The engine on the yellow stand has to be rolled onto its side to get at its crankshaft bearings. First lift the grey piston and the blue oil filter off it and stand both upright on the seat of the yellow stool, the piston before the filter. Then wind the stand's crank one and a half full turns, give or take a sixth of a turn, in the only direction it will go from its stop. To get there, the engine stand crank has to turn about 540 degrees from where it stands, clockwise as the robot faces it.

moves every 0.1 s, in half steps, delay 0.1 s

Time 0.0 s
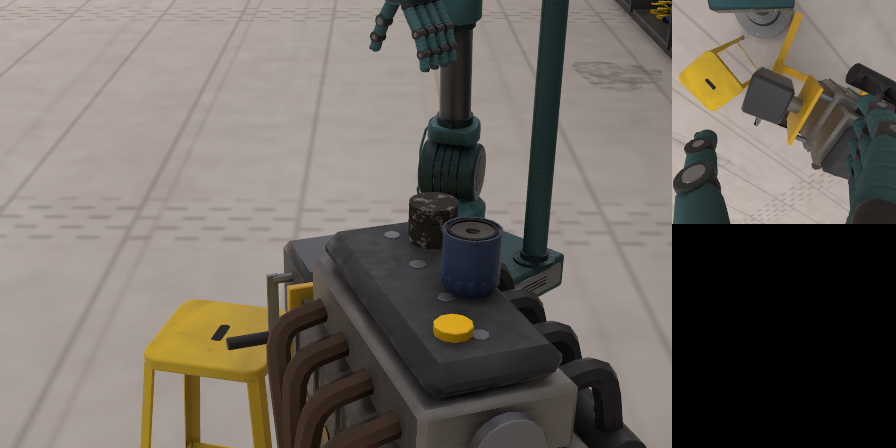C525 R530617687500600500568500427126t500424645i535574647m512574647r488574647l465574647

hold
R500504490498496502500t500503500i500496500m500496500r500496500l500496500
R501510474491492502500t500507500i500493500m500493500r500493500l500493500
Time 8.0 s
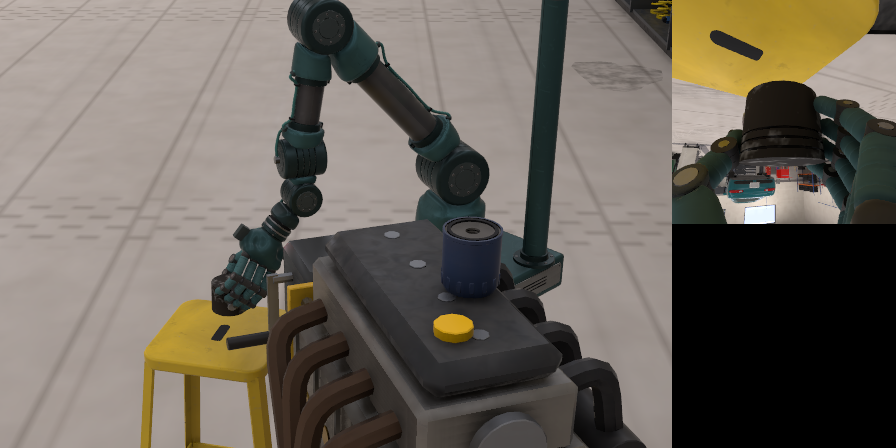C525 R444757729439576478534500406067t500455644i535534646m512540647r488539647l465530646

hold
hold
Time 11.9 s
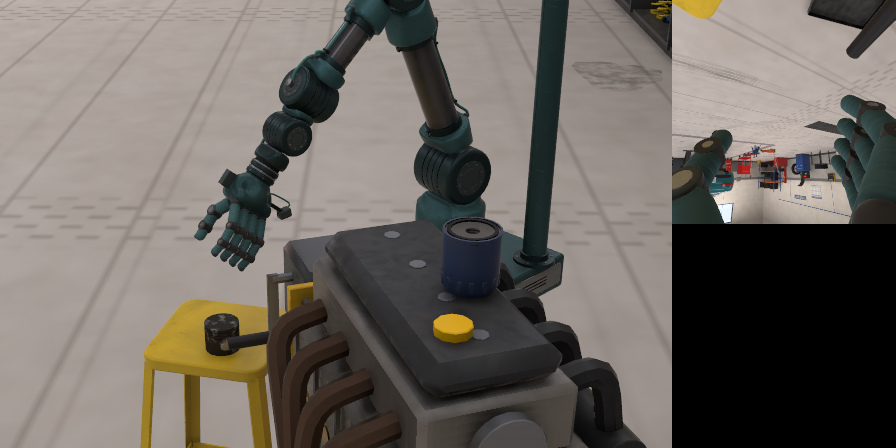C525 R444709691446576464556500417101t500440644i535558647m512559647r488559647l465558647

R542416431500484500500
R549420428500482500500
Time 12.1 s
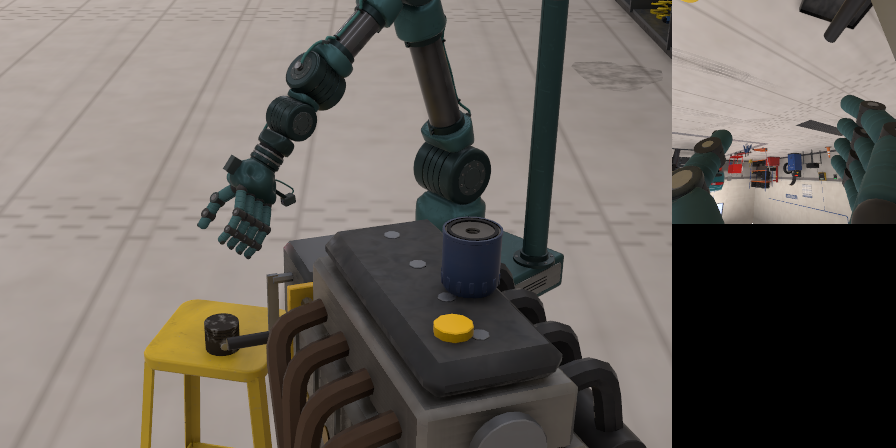C525 R448700684448576461560500420101t500440644i535558647m512559647r488559647l465558647

R553426427500482500500
R559428428500480500500
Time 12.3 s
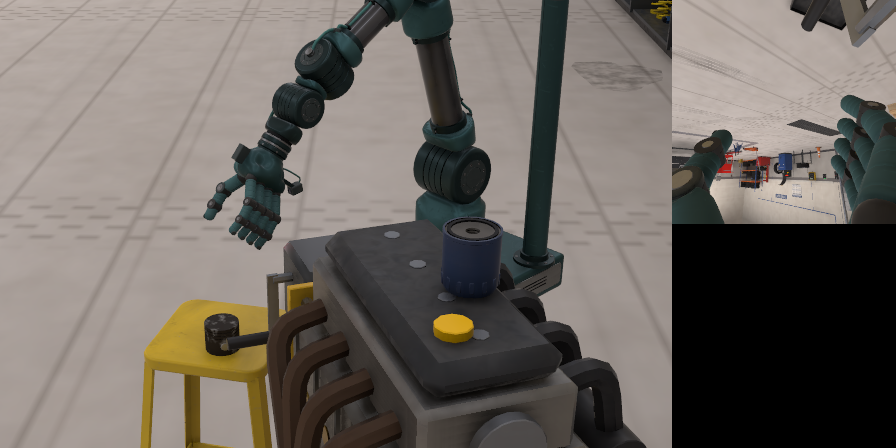C525 R453692677450576458565500424101t500440644i535558647m512559647r488559647l465558647

R563432429500480500500
R567432432498480500500
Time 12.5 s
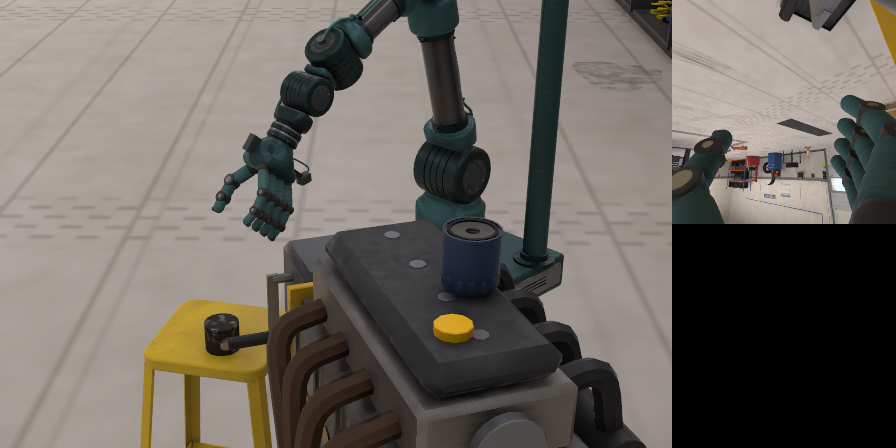C525 R459686670453576455570501428101t500440644i535558647m512559647r488559647l465558647

R571434433498480500500
R573434433498480500500
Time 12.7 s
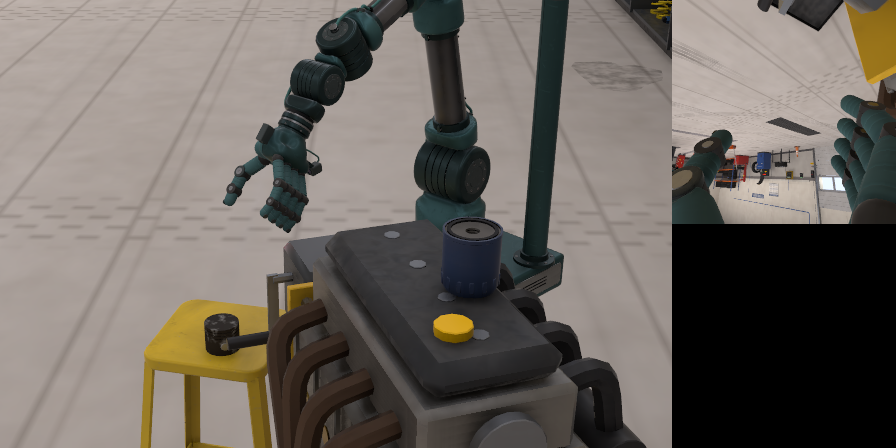C525 R466679663456576452575500433101t500440644i535558647m512559647r488559647l465558647

R573436433500480500500
R573436431500480500500
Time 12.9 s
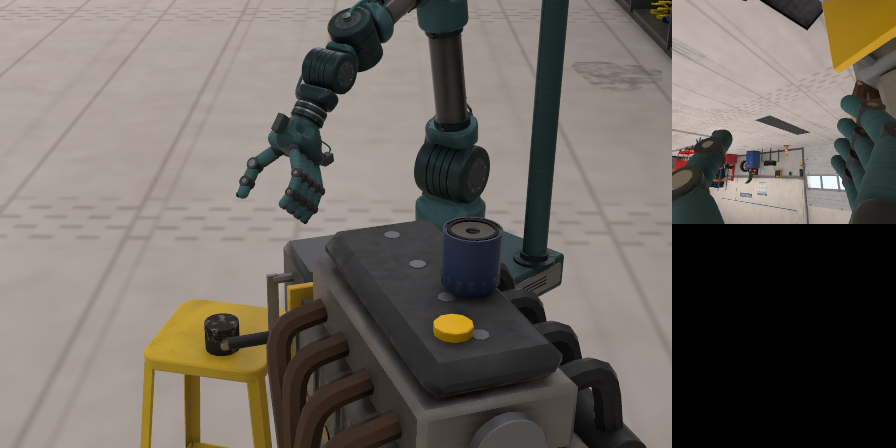C525 R474672656460576449579500439101t500440644i535558647m512559647r488559647l465558647

R573438431498480500500
R573442429498480500500
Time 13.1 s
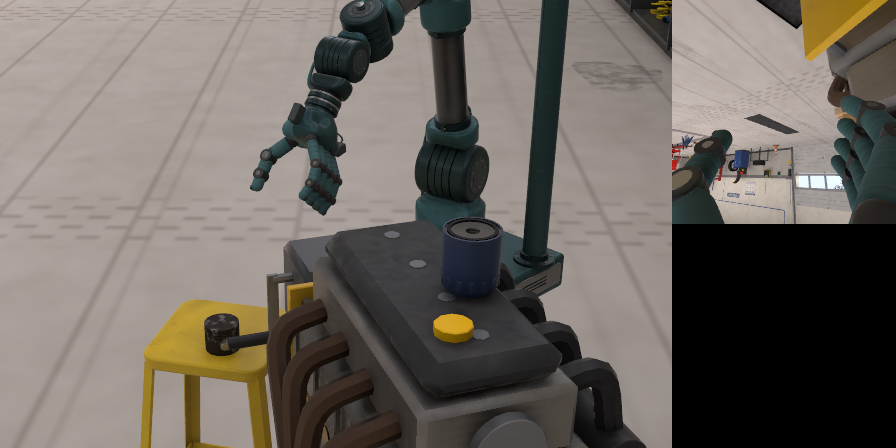C525 R481666650463576446583501444101t500440644i535558647m512559647r488559647l465558647

R574444427498480500500
R575448423498480502500
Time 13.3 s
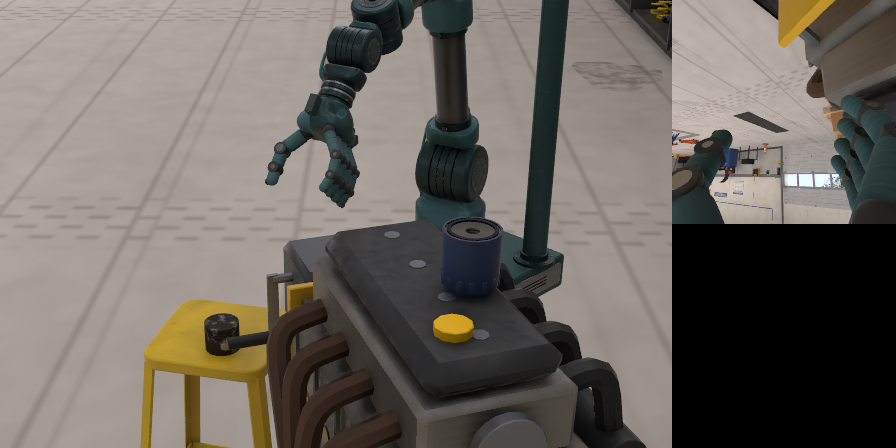C525 R489660643467576444586500450101t500439644i535558647m512559647r488559647l465558647

R573450423498480502500
R575454421498480502500
